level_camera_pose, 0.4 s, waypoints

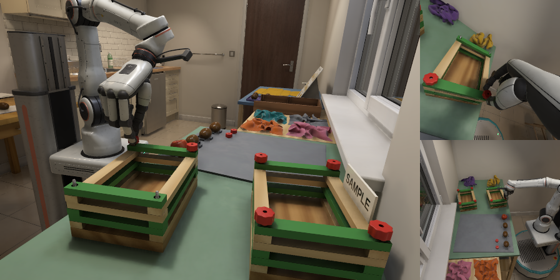R -194 214 649, 0 100 -1, -45 -1 -89, 1, tips 8 51 177, 35 84 178, 9 63 99, -14 59 88, -31 58 79. Base. Camera 347, 1 32 95, 100 -4 0
R452553412500600499455499411001t500500500i500500500m500500500r500500500l500500500 B500500500

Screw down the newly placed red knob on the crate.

R452554412500600499455500411000t515508497i489494497m500500499l501500499
